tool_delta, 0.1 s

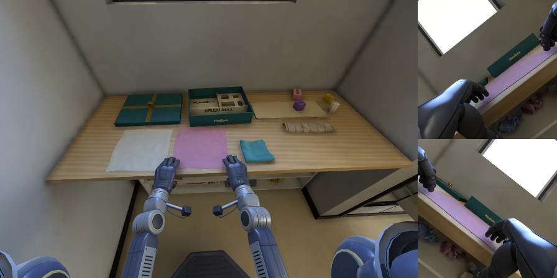R 78 583 348, -12 77 63, -15 -64 75, 67, tips 15 6 124, 21 87 126, 4 88 125, -13 89 121, -27 87 110. L -139 586 341, 6 77 64, -6 64 -76, 76, tips 15 -1 124, 21 -92 126, 4 -92 126, -13 -93 122, -28 -94 107. Base. Camera 1415, 0 74 67, 100 0 0

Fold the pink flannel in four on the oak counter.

R500498504500500500501t500500500i500500500m500500500r500500500l499504499 L500503503500500501499t500499500i500500500m500500500r500500500l500501500 B500500500
